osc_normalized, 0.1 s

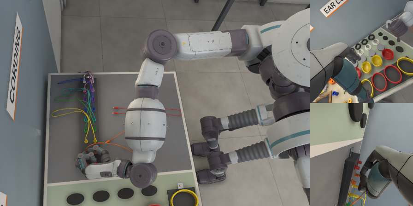R 836 121 47, 41 -83 -38, 90 44 2, 0, tips 21 49 133, 27 68 137, 9 56 79. L 434 517 254, 0 0 -100, -100 0 0, 119, tips 21 14 152, 30 -130 154, 6 -130 154. Base. Camera 805 437 1068, -22 -44 -87, -98 11 19

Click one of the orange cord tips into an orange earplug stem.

[0.000, 0.000, 0.000, 0.000, 0.000, 0.000, 1.00, 0.000, 0.000, 0.000, 0.000, 0.000, 0.000, 0.000, 0.000, 0.000, 0.000, 0.000, 0.000, 0.000, 0.000, 0.000, -1.00, 0.000, 0.000, 0.000, 0.000, 0.000, 0.000, 0.000, 0.000, 0.000, 0.000, 0.000, 0.000]
